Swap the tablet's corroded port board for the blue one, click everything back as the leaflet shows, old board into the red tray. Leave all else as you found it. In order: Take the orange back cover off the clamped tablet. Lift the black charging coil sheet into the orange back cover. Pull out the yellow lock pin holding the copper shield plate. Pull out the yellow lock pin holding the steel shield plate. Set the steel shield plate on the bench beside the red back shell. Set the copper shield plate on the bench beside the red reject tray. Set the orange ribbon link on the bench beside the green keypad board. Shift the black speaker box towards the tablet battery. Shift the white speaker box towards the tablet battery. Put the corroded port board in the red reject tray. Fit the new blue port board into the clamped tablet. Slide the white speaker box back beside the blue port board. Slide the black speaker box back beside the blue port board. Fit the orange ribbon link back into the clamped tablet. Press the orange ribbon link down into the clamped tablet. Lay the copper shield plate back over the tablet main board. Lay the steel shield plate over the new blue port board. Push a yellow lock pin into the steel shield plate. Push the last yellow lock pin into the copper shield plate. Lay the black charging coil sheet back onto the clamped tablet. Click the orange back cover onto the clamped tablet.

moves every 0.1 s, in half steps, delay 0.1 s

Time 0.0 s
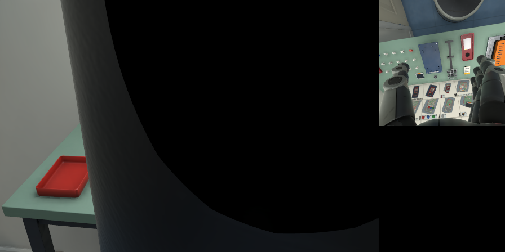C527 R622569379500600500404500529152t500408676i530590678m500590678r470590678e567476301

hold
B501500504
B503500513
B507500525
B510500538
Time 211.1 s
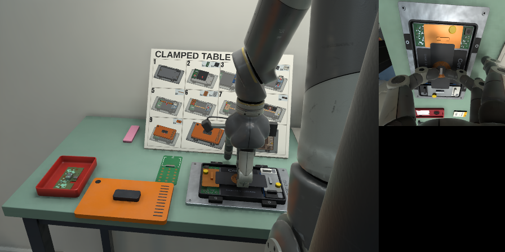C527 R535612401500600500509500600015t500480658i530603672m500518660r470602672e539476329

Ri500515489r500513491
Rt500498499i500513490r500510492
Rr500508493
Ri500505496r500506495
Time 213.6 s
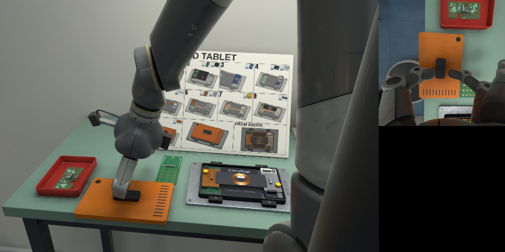C527 R467606386471595507510496599029t500473658i530625657m500525660r470625657e530474321

hold
hold
hold
hold
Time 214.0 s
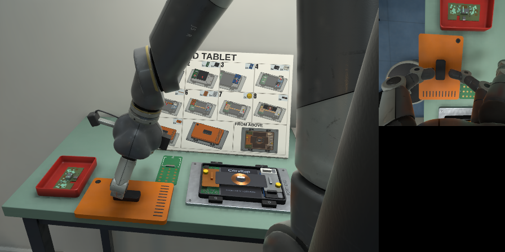C527 R467606386470595507510496599029t500473658i530625657m500525660r470625657e530474321

hold
R500514500
R502526499
R502528499
R501522497501498502500
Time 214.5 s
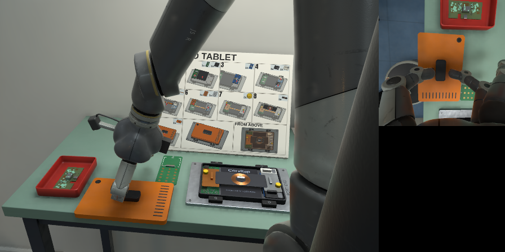C527 R467609386470595507510496599029t500473658i530625657m500525660r470625657e530475323

R499518498
R500516500500500500500
R500510500
hold
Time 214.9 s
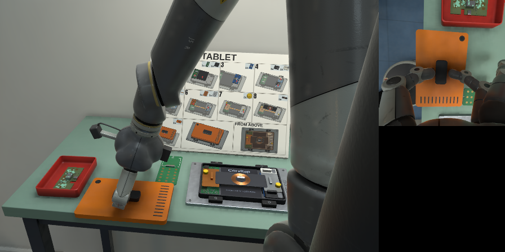C527 R467613386469595507509496599029t500473658i530625657m500525660r470625657e529476327

hold
hold
hold
Rt500505500m500495499
hold
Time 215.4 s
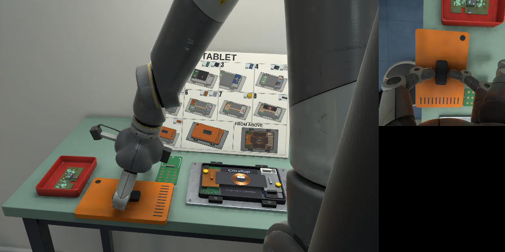C527 R467614386469595507509496599028t500473658i530625657m500525660r470625657e529476327

Rm500495500
Rt500503500m500495500
Rt500498500m500499500
Rt500502498i500497503m500494497r500497503
R500500500t500506496i500493506m500489493r500493506
